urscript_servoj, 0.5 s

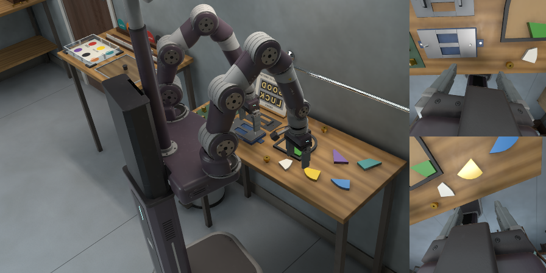R joints 5 17 21 123 0 19 -5, 351 -215 132, 0 0 -100, 0 -100 0, 75. L joints -20 13 30 116 1 20 20, 341 85 126, 0 -1 -100, 0 -100 1, 94. Torso joints 681. Base. Camera -429 -1226 1226, 32 73 -60, 87 -48 -13
servoj([0.0913, 0.3000, 0.3615, 2.1489, 0.0048, 0.3336, -0.0930]) # right
rq_move(52) # right
servoj([-0.3505, 0.2296, 0.5268, 2.0280, 0.0127, 0.3507, 0.3415]) # left
rq_move(1) # left
set_torso([0.681])
set_base([0.000, 0.000, 0.0000])

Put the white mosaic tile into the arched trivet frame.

servoj([-0.1783, 0.5122, 0.4330, 2.0015, -0.0089, 0.1929, 0.2753]) # right
servoj([-0.3557, 0.2313, 0.5253, 2.0285, -0.0062, 0.3586, 0.3644]) # left
rq_move(0) # left
set_base([0.000, 0.000, -0.0002])
